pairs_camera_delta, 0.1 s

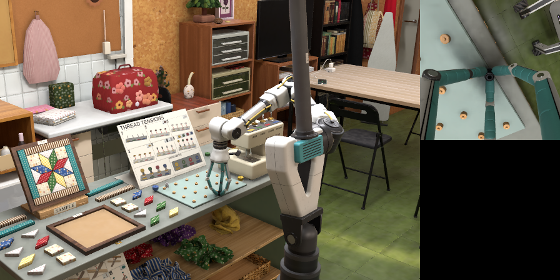R 41 223 2240, -1 95 32, -24 31 -92, 10, tips 0 -12 198, 10 5 199, -10 6 200. Base. Camera 1717, 1 -95 -32

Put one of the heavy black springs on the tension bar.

position x=+0 y=+0 z=+0 grip=-10 thumb thumb_x=+0 thumb_y=+9 thumb_z=-2 index index_x=-13 index_y=-7 index_z=-5 middle middle_x=+15 middle_y=-9 middle_z=-7 | base forward=+0 left=+0 turn_left=+0.0
